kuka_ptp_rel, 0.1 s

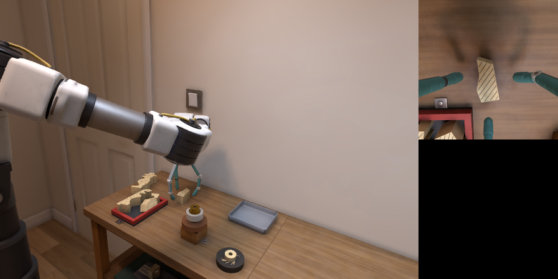R joints 64 28 -75 72 -113 85 -27, 576 -101 844, -2 -1 -100, -36 -93 2, 87, tips 0 -50 200, 43 25 200, -43 25 199. Torso joints 448. Base. Camera -67 -821 1394, 70 64 -31, 68 -73 4

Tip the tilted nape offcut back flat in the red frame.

PTP_REL {A1 -0.37, A2 0.63, A3 0.63, A4 3.42, A5 -1.06, A6 0.67, A7 9.34}
GRIP(103.8)
